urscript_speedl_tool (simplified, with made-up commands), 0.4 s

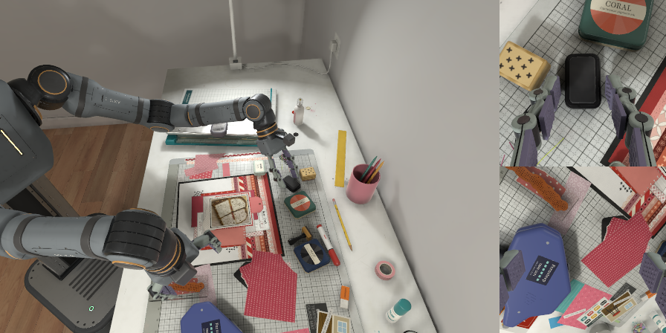R -132 579 239, 14 97 21, 72 -25 65, 106. L 85 714 579, 37 82 -44, -76 0 -65, 45. Camera 743, -3 75 66, 100 4 0

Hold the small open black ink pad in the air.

right: speedl(in_tool([0.001, 0.001, 0.000, 0.00, 0.00, 0.00]), a=5)
right: rq_move(53)
left: speedl(in_tool([-0.001, 0.000, 0.000, 0.00, 0.00, 0.00]), a=5)
left: rq_move(243)
